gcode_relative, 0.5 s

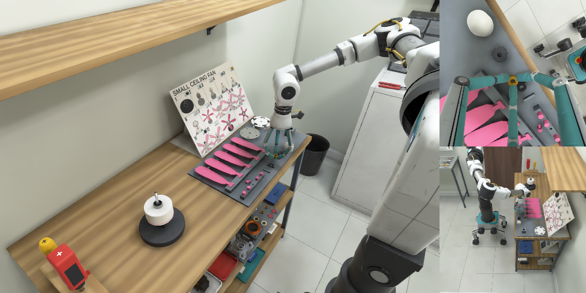R 419 -335 846, 0 0 -100, -44 90 0, 14, tips 0 -13 199, 12 7 199, -11 7 199. Base. Camera 95 470 1544, 47 -63 -61, -80 -60 0

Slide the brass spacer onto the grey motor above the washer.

G91 G1 X35.9 Y120.2 Z41.0 A0.0 B0.0 C0.0 S0.4
M100 (middle) -0.6 -1.3 0.0
